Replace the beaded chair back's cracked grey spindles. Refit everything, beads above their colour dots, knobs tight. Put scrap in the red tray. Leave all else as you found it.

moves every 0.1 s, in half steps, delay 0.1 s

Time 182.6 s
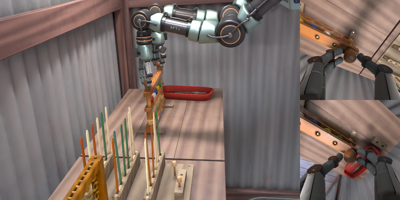C521 R504600635500600500450500587032t500475646i512524647m488524646e583551629 L491600565500600500533500405033t500525646i512475647m488476647e567551542

R502498499500394500500 L502496500500394500500
R500496500500394500500 L502498500500394500500
R502498500500394500500 L502498499502394500500
R504498501500394500500 L504498499502394500500
R504498499500396500500 L504498499500396500500
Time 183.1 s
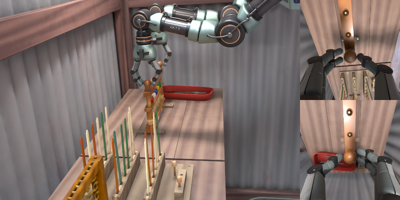C521 R504600635500600500400500505032t500475646i512524647m488524646e583551629 L491600565500600500597500477033t500525646i512475647m488476647e567551542

R502496499500396500500 L502498500500394500500
R502498499500394500500 L502498500500394500500
R502498500500394500500 L502498499500396500500
R502498500500392500500 L502498499500394500500
R502496500500394500500 L502498499500392500500
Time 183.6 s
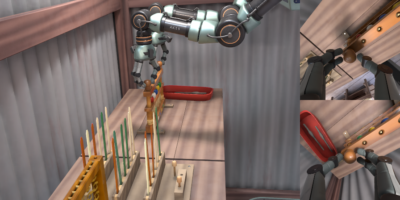C521 R504600635500600500450500414032t500475646i512524647m488524646e583551629 L491600565500600500566500575033t500525646i512475647m488476647e567551542

R504498499500396500500 L504496499500394500500
R504498499500396500500 L504496499500396500500
R502498499500392500500 L504498501500394500500
R502496499500392500500 L502498500500392500500
R502498499500394500500 L502498500500394500500
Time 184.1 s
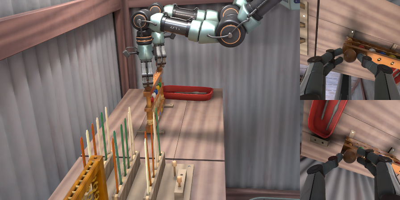C521 R504599634500600500545500411032t500475646i512524647m488524646e583551629 L491599565500600500473500596033t500525646i512475647m488476647e567551542

R502498500500394500500 L502498499500394500500
R502498500500394500500 L502498499500394500500
R504498501500402502500 L502498499500400500500
R504498499500436502500 L502498499500436500500
hold
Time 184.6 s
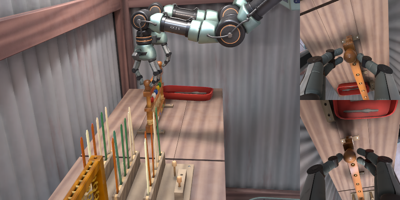C521 R504599635500600500597500475032t500475646i512524647m488524646e583552629 L491600565500600500409500542033t500525646i512475647m488476647e567551542

hold
hold
Rt500505500i500495500m500495500 Lt500494500i500506500m500505500
R502498500500502500500 L504496501500502500500
Rt500502500i500495500 Lt500494500i500506500m500505500
R504498499500500500500t500499500i500494500m500495500 L504498499500500500500t500500499i500506499m500505500
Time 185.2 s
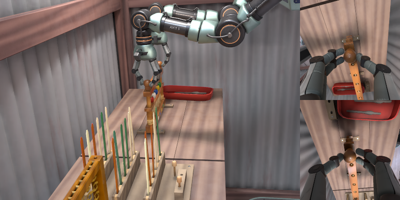C521 R504600635500600500597500476026t500477646i512520647m488520646e583551629 L491599565500600500409500542025t500522646i512480647m488480647e567551542

Ri500494500 L504498499i500501500m500505500
R504496499500502500500i500500499m500495500 Lt500494498i500503499m500502499
Ri500501499m500495500 L502498500500502502500t500487496i500505498m500504498
R500498500500510500500m500495500 L502498500500512500500t500483495i500509497m500507497
R502498500500546500500t500506498i500495499m500497499 L504498499500546500500t500484495i500510497m500508497
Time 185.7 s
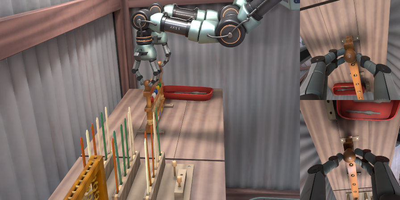C521 R504599634500600500596500472025t500475646i512519646m488516647e583551629 L491599565500600500411500545022t500521646i512482647m488482646e567551542

R502498500502584500500t500511497i500491498m500493497 L504498499500584500500m500509497
R504498501502602500500t500514495i500488496m500490495 L504498499500602500500
R504498501500606500500t500509497i500492498m500492497 L504498499500608500500
R504498501500606500500t500510497 L504498499500606500500t500486495
R504496501500606500500t500511496i500491497m500492497 L504498499500606500500
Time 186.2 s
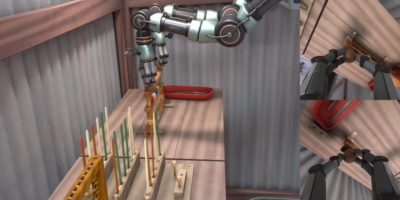C521 R504600634500600500548500412022t500477645i512517646m488516647e583551629 L491600565500600500470500595021t500520646i512482647m488482646e567551542

R504496501500608500500t500512496i500490497m500490496 L502498499500608500500
R504498501500606500500 L502498499500606502500
R504498499500604500500 L503496497500604502500
R506496499500606500500t500513496 L502498499500606500500
R506498499500604500500 L502498499500604500500
